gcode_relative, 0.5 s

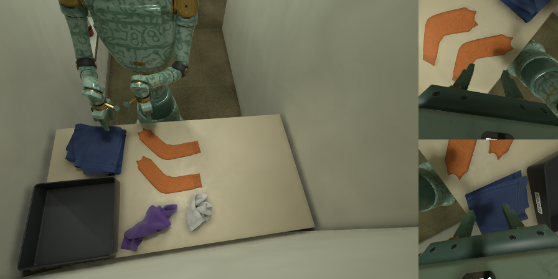R 447 -132 218, 20 3 -98, 98 -10 20, 60. L 395 53 214, 21 3 -98, -89 -40 -20, 60. Base. Camera 966 275 1186, -42 9 -90, 1 100 10

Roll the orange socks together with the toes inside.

T1 G91 G1 X-0.1 Y0.4 Z0.1
T2 G91 G1 X0.0 Y0.3 Z0.0
M100 (base) -12.4 83.9 6.1
